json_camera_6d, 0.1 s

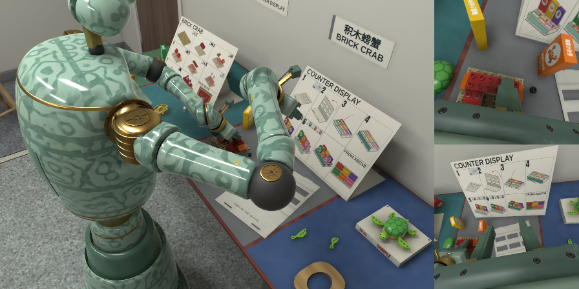R 209 -94 1062, 52 23 82, 67 49 -56, 44. L 77 -30 1414, 56 34 76, 53 56 -64, 0. Base. Camera 956, 0 -75 -66
{"right": {"position": [0.209, -0.094, 1.062], "rotation": [0.529, -0.842, -0.104, 0.667, 0.488, -0.563], "gripper": 0.044}, "left": {"position": [0.077, -0.030, 1.414], "rotation": [0.638, -0.759, -0.129, 0.531, 0.556, -0.640], "gripper": 0.000}, "base": [0.000, 0.000, 0.000]}

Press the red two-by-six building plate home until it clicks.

{"right": {"position": [0.211, -0.094, 1.063], "rotation": [0.530, -0.842, -0.102, 0.667, 0.489, -0.562], "gripper": 0.044}, "left": {"position": [0.076, -0.016, 1.425], "rotation": [0.648, -0.753, -0.118, 0.530, 0.556, -0.640], "gripper": 0.000}, "base": [0.000, 0.000, 0.000]}
